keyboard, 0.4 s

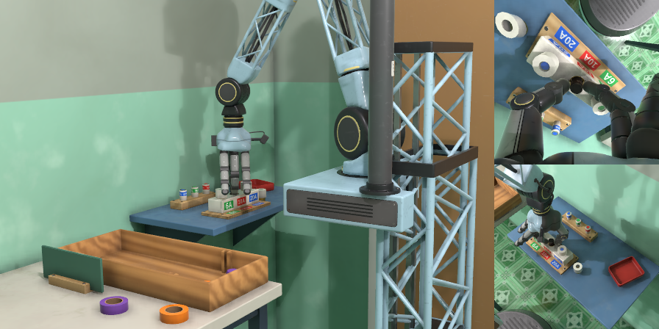R -44 373 1903, -1 100 1, 6 1 -100, 22, tips 0 -24 176, 30 123 159, 0 21 178, -30 125 157. Base. Camera 444, 0 16 99, 100 2 0

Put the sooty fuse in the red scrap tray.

> r6 x18 thumb 0 4 -2 index 0 -2 2 middle 0 -7 -2 ring 0 -4 4
